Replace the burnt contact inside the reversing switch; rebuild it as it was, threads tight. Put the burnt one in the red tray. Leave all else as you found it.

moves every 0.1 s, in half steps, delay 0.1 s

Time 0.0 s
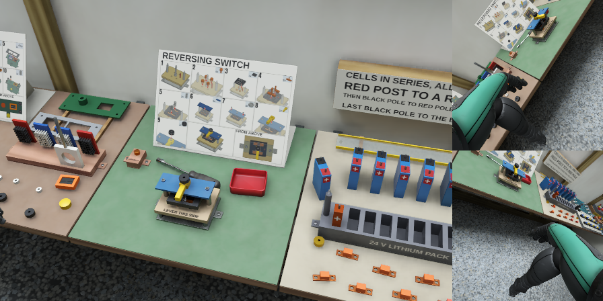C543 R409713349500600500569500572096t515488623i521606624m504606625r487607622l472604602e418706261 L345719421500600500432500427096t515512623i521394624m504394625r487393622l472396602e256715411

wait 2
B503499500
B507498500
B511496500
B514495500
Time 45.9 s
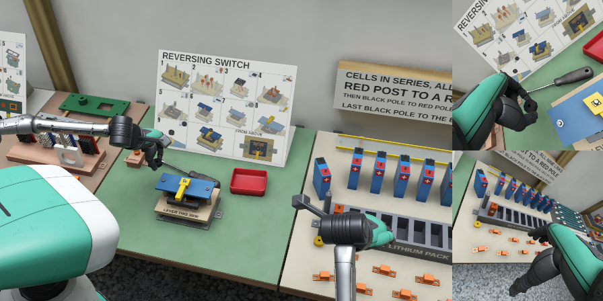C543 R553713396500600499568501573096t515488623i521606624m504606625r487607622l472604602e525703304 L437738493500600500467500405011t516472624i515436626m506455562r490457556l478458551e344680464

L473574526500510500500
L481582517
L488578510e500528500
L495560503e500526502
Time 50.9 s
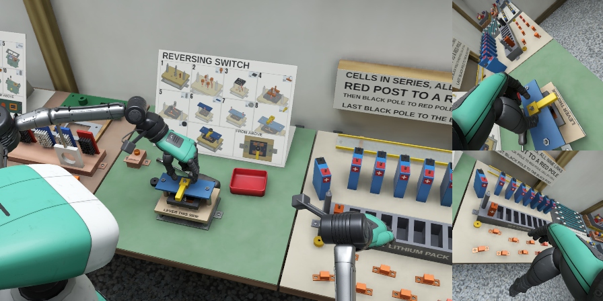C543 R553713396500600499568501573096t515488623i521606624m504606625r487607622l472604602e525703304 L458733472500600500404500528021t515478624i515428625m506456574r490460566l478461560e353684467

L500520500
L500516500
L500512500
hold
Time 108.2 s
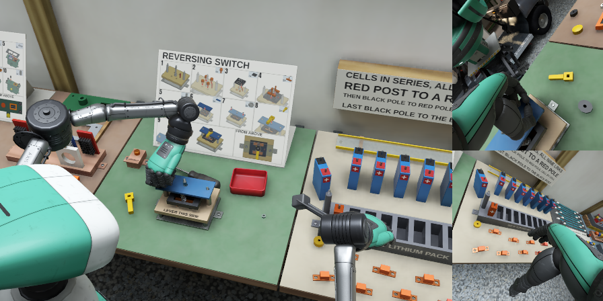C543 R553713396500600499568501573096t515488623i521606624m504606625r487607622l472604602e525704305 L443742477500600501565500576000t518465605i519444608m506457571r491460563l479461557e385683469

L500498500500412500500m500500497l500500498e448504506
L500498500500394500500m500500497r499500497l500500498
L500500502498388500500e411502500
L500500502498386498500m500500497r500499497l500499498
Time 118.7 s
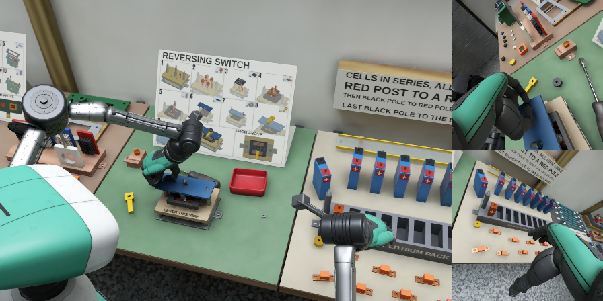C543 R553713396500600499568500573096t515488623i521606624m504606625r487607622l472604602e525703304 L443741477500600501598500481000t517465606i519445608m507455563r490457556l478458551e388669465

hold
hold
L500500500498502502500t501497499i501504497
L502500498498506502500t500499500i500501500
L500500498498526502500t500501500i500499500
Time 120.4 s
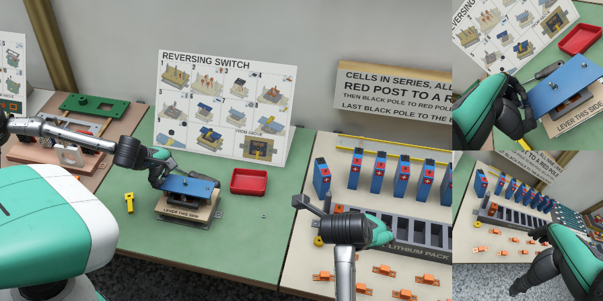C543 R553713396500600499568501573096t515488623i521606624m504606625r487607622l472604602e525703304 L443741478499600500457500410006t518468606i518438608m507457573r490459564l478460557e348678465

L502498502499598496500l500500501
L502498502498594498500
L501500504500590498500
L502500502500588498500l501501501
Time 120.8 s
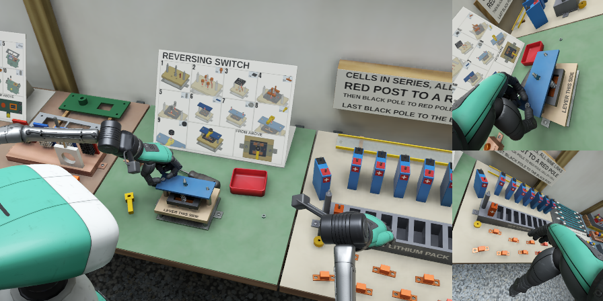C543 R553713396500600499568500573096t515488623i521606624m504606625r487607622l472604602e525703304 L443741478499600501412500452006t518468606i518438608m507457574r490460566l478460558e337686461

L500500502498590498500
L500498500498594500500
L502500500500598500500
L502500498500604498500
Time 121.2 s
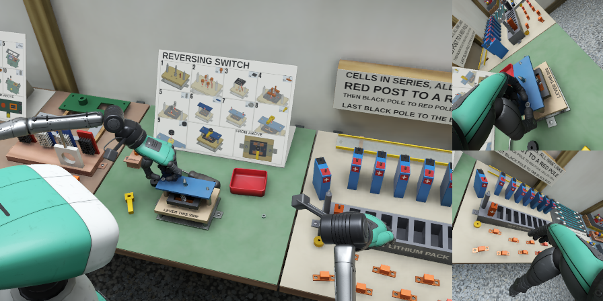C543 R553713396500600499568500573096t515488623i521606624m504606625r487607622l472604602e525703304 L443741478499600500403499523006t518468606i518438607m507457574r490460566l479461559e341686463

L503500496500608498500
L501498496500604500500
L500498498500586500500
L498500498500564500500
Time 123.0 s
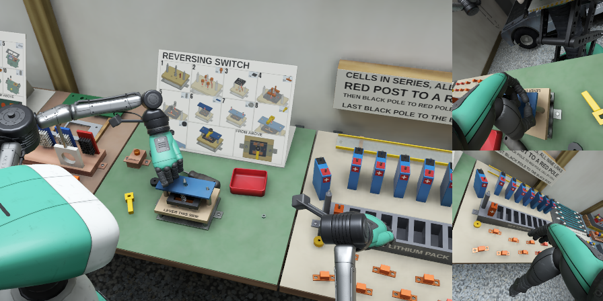C543 R553713396500600499568501573096t515488623i521606624m504606625r487607622l472604602e525703304 L444741477500600501472499596000t517465605i519444608m507457571r490460564l479461557e364686470

Lm500500497l500499498
Lm500500497r500499498
Li501504499m500499498l500499499
Lr500499498l500499499
L498500500500484500500
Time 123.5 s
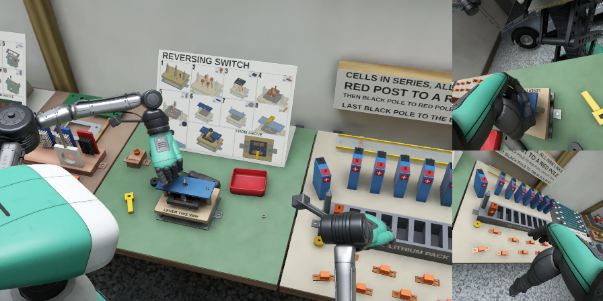C543 R553713396500600499568500573096t515488623i521606624m504606625r487607622l472604602e525703304 L444741477500600501472499596000t517464606i519443608m507457567r490459560l478460554e364686470

L498500500500462500500r499499499e464496494
L498500500498432500500
L498502502498408500500
L498502502498394500500
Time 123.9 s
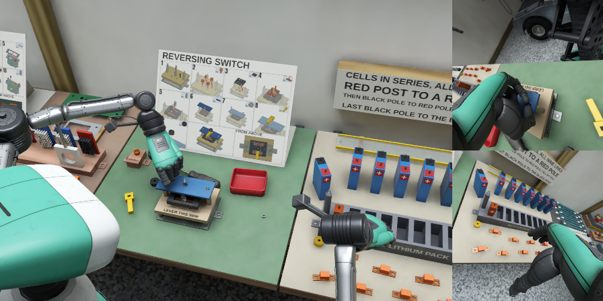C543 R553713396500600499568501573096t515488623i521606624m504606625r487607622l472604602e525703304 L444741477500600501448499585000t517465606i519444608m507456567r490458559l478459554e357686469

L498502502500388500500t501498499e416502470
L498500502500392500500
L498500500498400498500
L498500500498406498500
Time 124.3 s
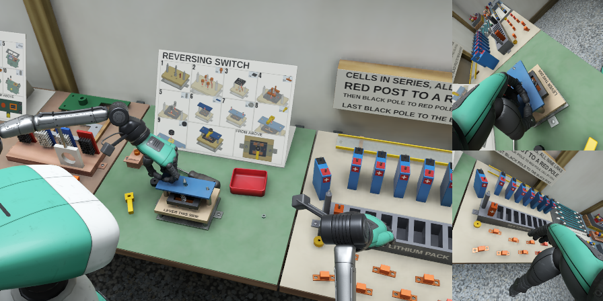C543 R553713396500600499568501573096t515488623i521606624m504606625r487607622l472604602e525703304 L443741478499600501403499526000t517465606i519444608m507456567r490458559l478459554e341687463

L498500500500408500500
L498502500500408502500
L498502498500404502500e516486511
L498502500500398502500
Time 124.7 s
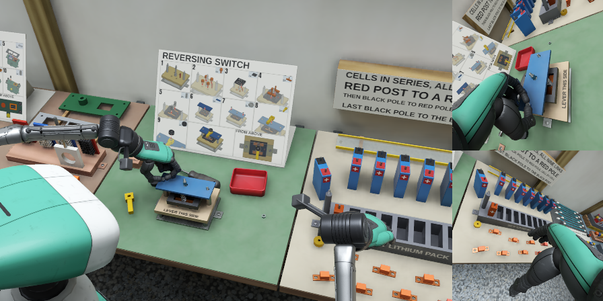C543 R553713396500600499568501573096t515488623i521606624m504606625r487607622l472604602e525703304 L443741479499600500408499460000t517465606i519444608m507456567r490458559l478459554e336688461

L498502500502392502500e565468527
L498502500502388502500
L498500500502386502500i500503498e605460529
L498500500502386502500
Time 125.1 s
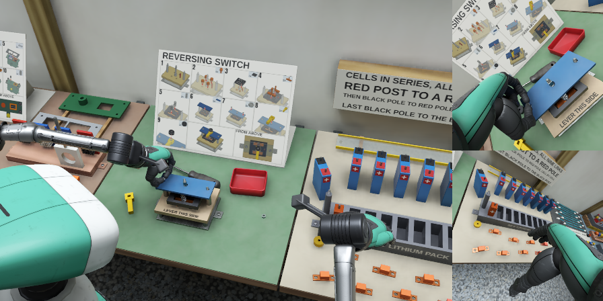C543 R553713396500600499568501573096t515488623i521606624m504606625r487607622l472604602e525703304 L443741479500600500460500408000t518465606i519444608m507456567r490458559l478459554e347682465

L498500500501388504500e613472516
L498500500501388504500
L498500498502400502500e590490505
Re500498498 L498502498502420502500e568482495
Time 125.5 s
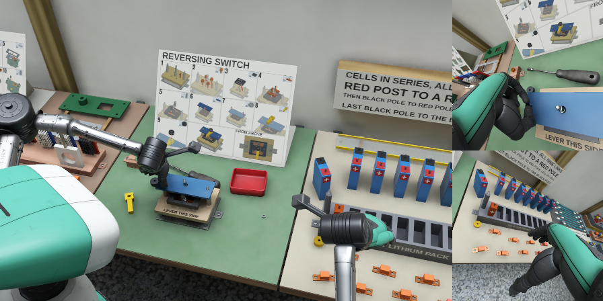C543 R553713396500600499568500573096t515488623i521606624m504606625r487607622l472604602e525703304 L443740478501600500537500407000t517465606i519445608m507456567r490458559l478459554e369677469

L498502498500452502500
L500500500500480502500
L500500500
hold
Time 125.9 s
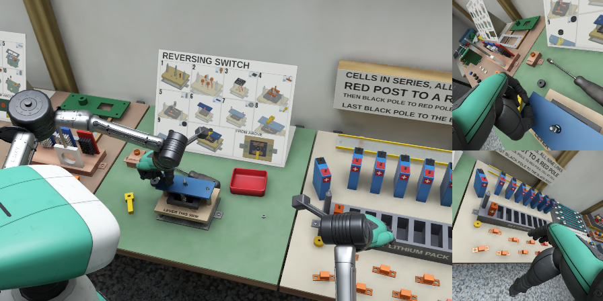C543 R553713396500600499568501573096t515488623i521606624m504606625r487607622l472604602e525703304 L443741478500600501569500428000t518465606i519444608m507456567r490458559l478459554e378675469

hold
L500498500
L500496500e501486496
L500494500t501496498e501478494
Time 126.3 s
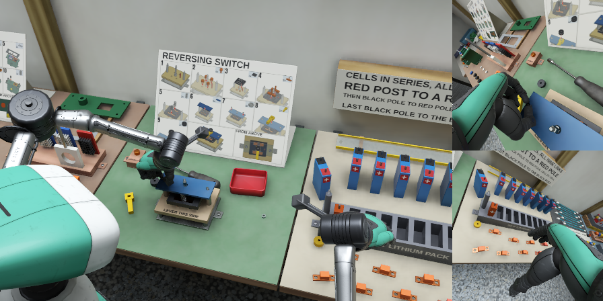C543 R553713396500600499568500573096t515488623i521606624m504606625r487607622l472604602e525703304 L443741478500600500570500428000t518465606i519444608m507456567r490458559l478459554e378675469

Re500506502 L498492500e501480494
L500490500e501488496
L500492500e500494498
L500492500
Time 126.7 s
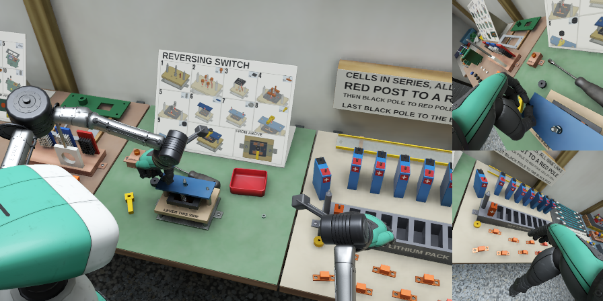C543 R553713396500600499568501573096t515488623i521606624m504606625r487607622l472604602e525704304 L443739478500600500570500428000t518465606i519444608m507456567r490458559l478459554e379672467

hold
hold
hold
L501482504
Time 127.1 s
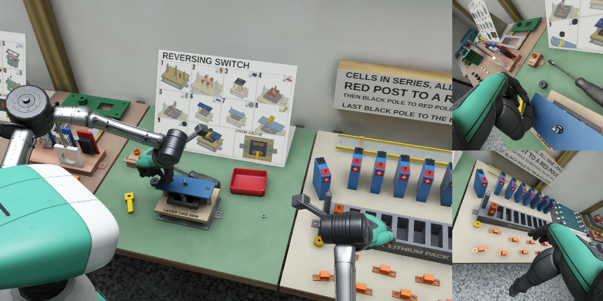C543 R553713396500600499568501573096t515488623i521606624m504606625r487607622l472604602e525703304 L443738478500600500570500428000t518465606i519444608m507456567r490458559l478459554e378671467

L502468512500502500500
L505474521500520500500
L505494531500542500500
L506514548500558500500
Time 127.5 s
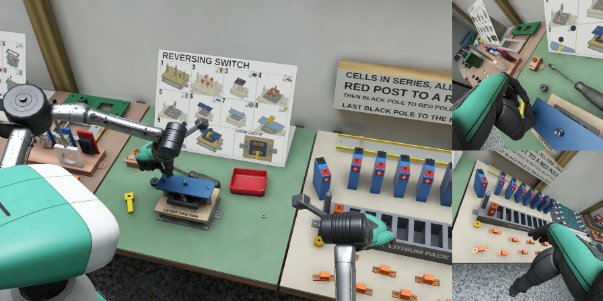C543 R553713396500600499568501573096t515488623i521606624m504606625r487607622l472604602e525703304 L443734480500600500566500425000t518465606i519444608m507456567r490458559l478459554e377670467

L508526560500568500500e447512503
L509532566500572498500e445514501
L510530564500574498500
L509528558500574498500
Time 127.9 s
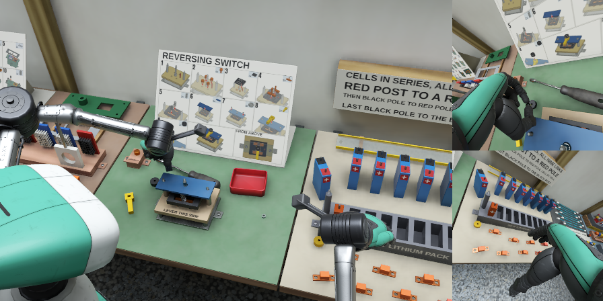C543 R553713396500600499568501573096t515488623i521606624m504606625r487607622l472604602e525703304 L445738491499600500526500403000t518465606i519444608m507456567r490458559l478459554e368672468

L508526552500574498500
L507524542500572498500
L506526535501568496500
L506538539501552496500
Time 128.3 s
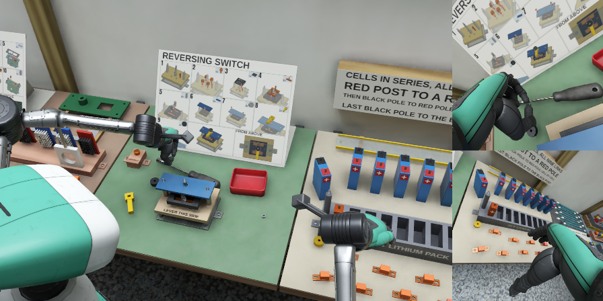C543 R553713396500600499568500573096t515488623i521606624m504606625r487607622l472604602e525703304 L447744502499600500474499403000t518465606i519444608m507456567r490458559l478459554e357678467

L505554543501534496500
L506570539500518498500
L506578527
L504566515
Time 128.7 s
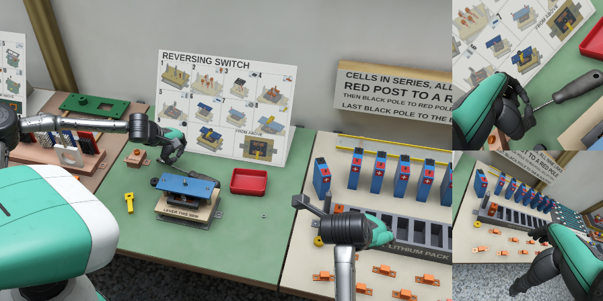C543 R553713396500600499568500573096t515488623i521606624m504606625r487607622l472604602e525703304 L448754511500600500449500414000t518465606i519444608m507456567r490458559l478459554e355684468

L499546504
L498528500
L498520498
L498518500
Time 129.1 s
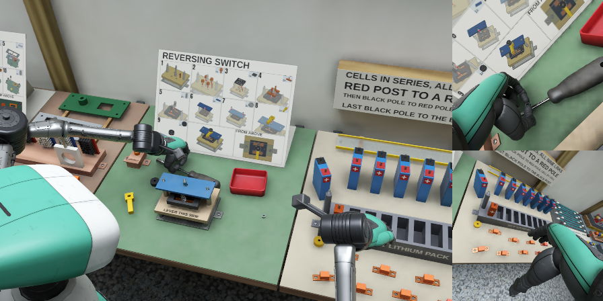C543 R553713396500600499568500573096t515488623i521606624m504606625r487607622l472604602e525703304 L449764513500600500448500414000t518465605i518443608m507456567r490458559l478459554e358687469

Lt500499502i501505498
hold
hold
L498514500
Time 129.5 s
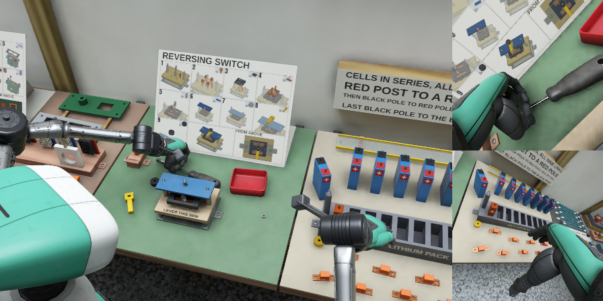C543 R553713396500600499568500573096t515488623i521606624m504606625r487607622l472604602e525703304 L449764513501600500448501414000t518462602i518442609m507456567r490458559l478459554e358687469

Lt499503505i501506496
hold
L500500502500500500500
hold
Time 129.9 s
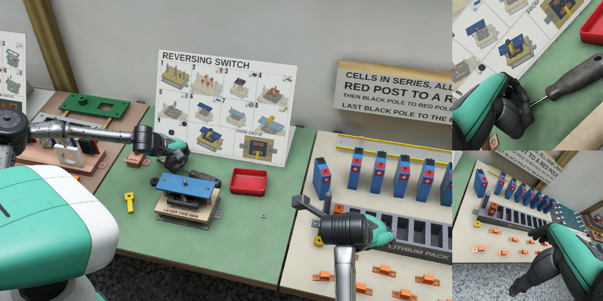C543 R553713396500600499568500573096t515488623i521606624m504606625r487607622l472604602e525703304 L449765513501600500448501414000t518460601i518442610m507456567r490458559l478459554e358687469

hold
hold
hold
hold
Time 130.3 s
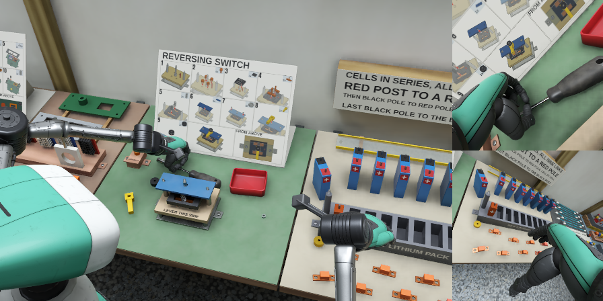C543 R553713396500600499568500573096t515488623i521606624m504606625r487607622l472604602e525703304 L449764513501600501448501414000t517463604i518442609m507456567r490458559l478459554e358687469

hold
L500500502500500500500
hold
hold
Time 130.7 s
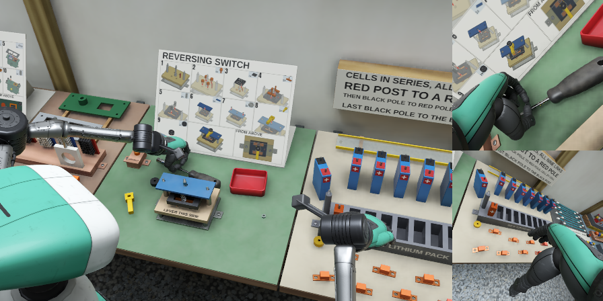C543 R553713396500600499568500573096t515488623i521606624m504606625r487607622l472604602e525703304 L449763513501600501448501414000t517464605i518443608m507456567r490458559l478459554e358687469

hold
L500500500
hold
Lt501497499i501504498
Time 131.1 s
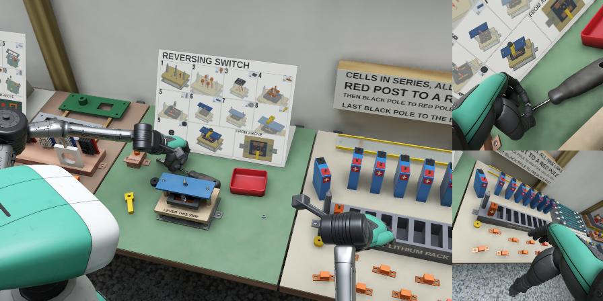C543 R553713396500600499568500573096t515488623i521606624m504606625r487607622l472604602e525703304 L449763513501600501448501414000t517465607i519445608m507456567r490458559l478459554e358687469

hold
hold
L498508498t500499499i500501499
L495518495t499500500i499500500
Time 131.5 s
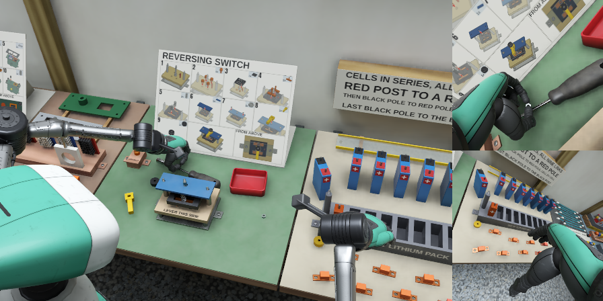C543 R553713396500600499568500573096t515488623i521606624m504606625r487607622l472604602e525703304 L449763513501600501448501414000t517466607i519445607m507456567r490458559l478459554e358687469

L495522495500498502500t500501501i500499500
L496520497t500503502i500499500
Lt500505503i500499499
Lt501507503i500497499
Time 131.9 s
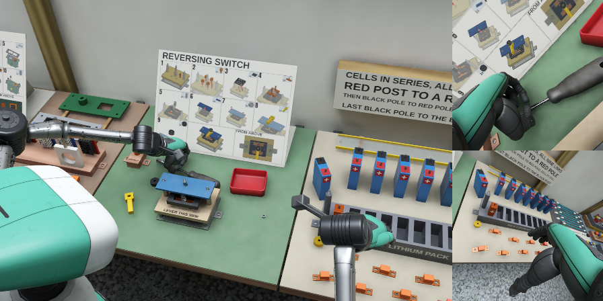C543 R553713396500600500568500573096t515488623i521606624m504606625r487607622l472604602e525703304 L449764513501600501449501414000t517464604i519443608m507456567r490458559l478459554e358687469

Lt501508504i499495500m500500503r500500502l500501502
Lt501508505m500501505r500499503l501501504
Lt501508505m500500505r500500504
Li500499500m499500504r500500502l501501503
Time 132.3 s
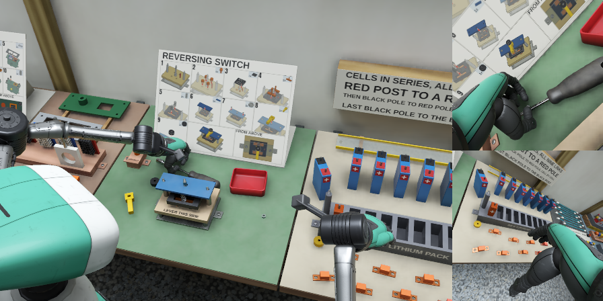C543 R553713396500600499568500573096t515488623i521606624m504606625r487607622l472604602e525703304 L449764513501600501449501414006t517468603i518438608m507456569r490458561l478460556e358688469

Lt502507505r500500502l500501502
Lt502507505m500500502r500500502
L496502497t502507506l500500501
L496488497m500500501r500501501
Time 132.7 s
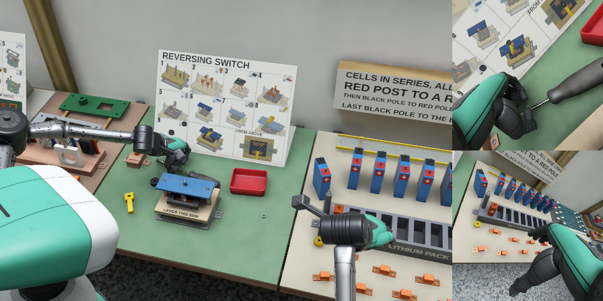C543 R553713396500600499568500573096t515488623i521606624m504606625r487607622l472604602e525703304 L449764513501600501449501414008t517470604i518437608m506457574r490458564l478461559e358687469

L498466500r500501501
L502440502t500496499
L500440498t499494498r500501501
L500452498t499494498
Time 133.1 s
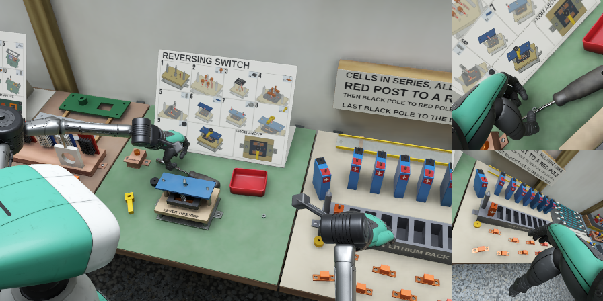C543 R553713396500600499568501573096t515488623i521606624m504606625r487607622l472604602e525703304 L448756513500600501449501414012t519473608i518437608m506457574r490459566l478461559e356686469

L498472500
hold
L500498500
Le504494501
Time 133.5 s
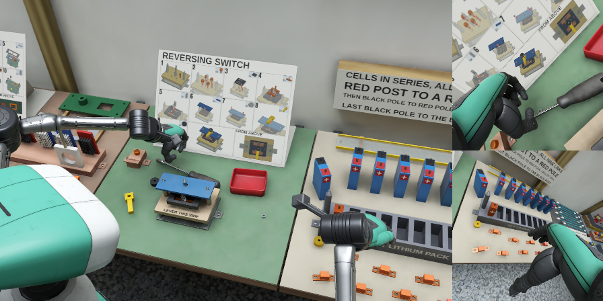C543 R553713396500600499568500573096t515488623i521606624m504606625r487607622l472604602e525703304 L448751513500600501449501414008t518469607i518437608m506457574r490460566l478461559e354685468

hold
hold
hold
Lt500501501i500498503m500500501
Lt500508510i499489512m499499514
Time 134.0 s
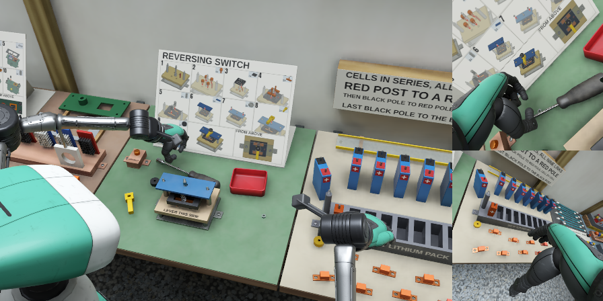C543 R553713396500600499568500573096t515488623i521606624m504606625r487607622l472604602e525704304 L448751513500600501449501414008t518469607i518437608m506457574r490460566l478461559e355684468

Lt500524517i501474517m498486535
Lt499534514i504466512m498455546
Lt500532506i506473504m500446534
Lt498519500m502456515
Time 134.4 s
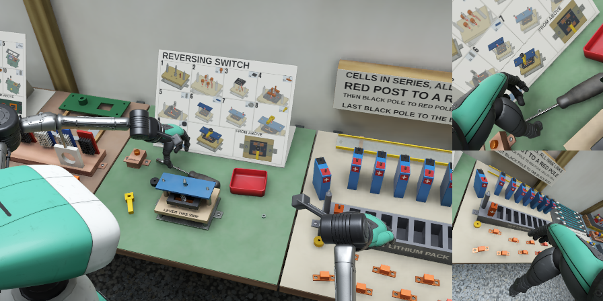C543 R553713396500600499568500573096t515488623i521606624m504606625r487607622l472604602e525704304 L448751513500600501449501414066t517498624i520404626m504429620r490460566l478461559e355684468

Lt498509499i503494499m502476502
hold
hold
L500496500t500499500i500501500
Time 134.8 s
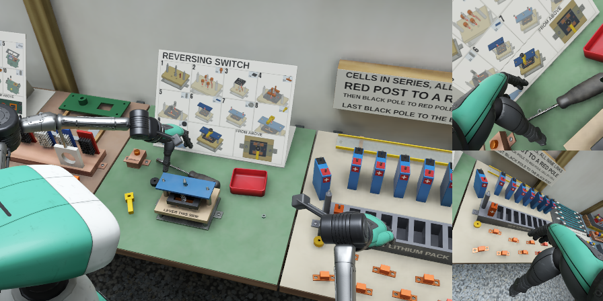C543 R553713396500600499568501573096t515488623i521606624m504606625r487607622l472604602e525704304 L448751513500600501449501414096t515512623i524396625m506395626r490460566l478461559e355684468

L501482496t500494501i500506500m500505499
L502466488t500488501i500511500m500511499
L508456463500494500500t500486501i500510500m500512500
L514454437500488500500t499497500i500502500m500501500
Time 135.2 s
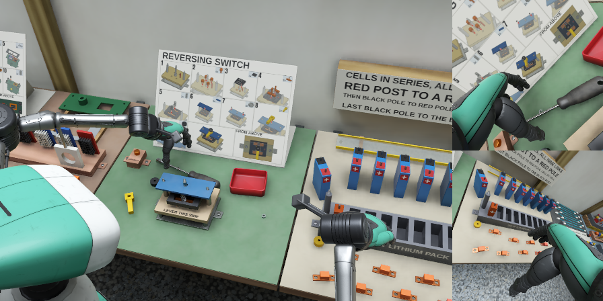C543 R553713396500600499568501573096t515488623i521606624m504606625r487607622l472604602e525704304 L449747511500600501449501414083t516502624i524406625m506402625r490460566l478461559e354683468

L521456420500484500500t500494500i500502500m500503500r500500499l501500499e514474498
L524460413498484502500t500497500r501500500l501500500
L525460407498484502500i500504500m500505500r500499500
L523460407498482502500t499500500i500499500m500501500r500500501l500500501
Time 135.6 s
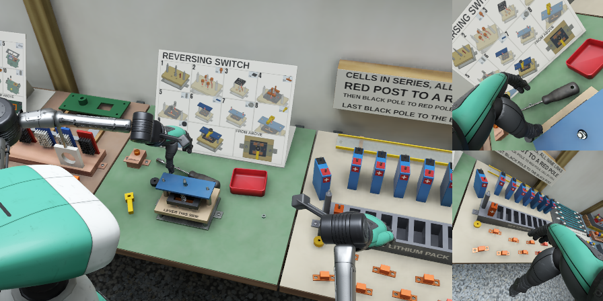C543 R553713396500600499568501573096t515488623i521606624m504606625r487607622l472604602e525704304 L453738494501600501459501409071t515493625i524409626m506407625r490460566l479461559e356679467

L522466404498482502500t501504500i500502500m500504500
L523476411500482502500e553466499
L516508438500488502500e540480501
L507536471e526498502
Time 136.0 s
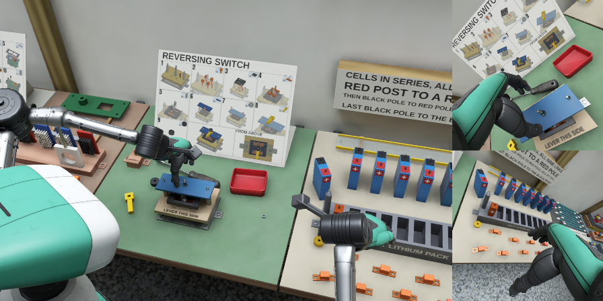C543 R553713396500600499568500573096t515488623i521606624m504606625r487607622l472604602e525704304 L458732476500600501471501404070t515495625i523411626m506411625r490460567l479461560e365673467

L501544492
L500532500
L500516500
hold
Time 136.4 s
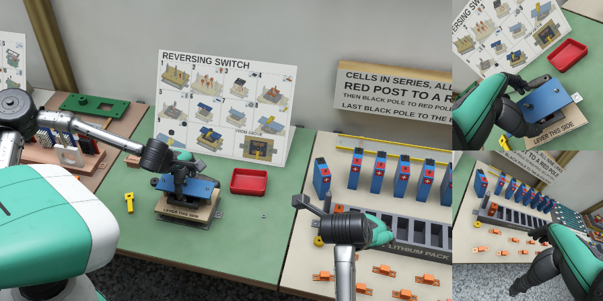C543 R553713397500600499568501573096t515488623i521606624m504606625r487607622l472604602e525703304 L458739474500600500472500404069t515495625i523411626m506411625r490460567l479461560e369673468

hold
hold
Lt500498500i500502500m500503500
Lt500496500i500504500m500505500
Li500504500
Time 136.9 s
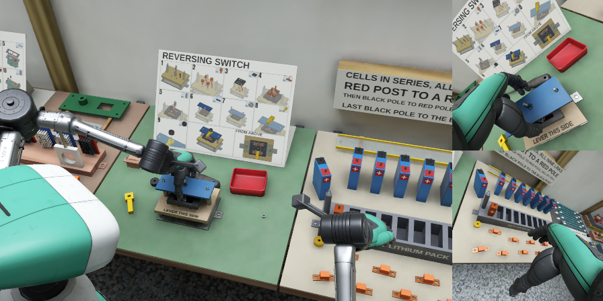C543 R553713396500600499568501573096t515488623i521606624m504606625r487607622l472604602e525703304 L458740474500600500472500404067t515494625i523412625m506413625r490460567l479461560e369674468

Lt500496500i500505500m501505500
Lt500496500i500505500m501505500
Li500505500m500505500
Lt500501500i500505500m500505500
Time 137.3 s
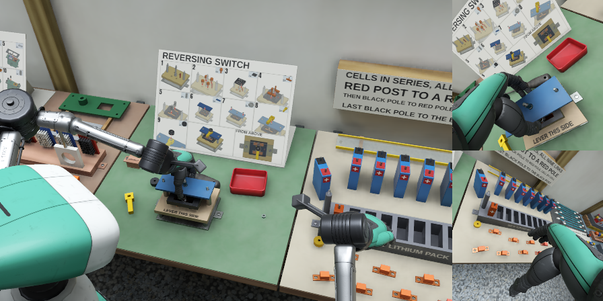C543 R553713396500600499568501573096t515488623i521606624m504606625r487607622l472604602e525703304 L458740474500600500472500404058t515490625i523418625m507418625r490460567l479461560e369674468

Lt500501500i501500500m499500500
Lt500494500i500502500m500502500r500500499l500500499
Lt500487499i500504499m500504499r500500497l500500497
Lt501484498i499506499m500506498l501500497
Li499506499m500507498r500500497
Lt501485498i499509499m500509498r500500497l501499498
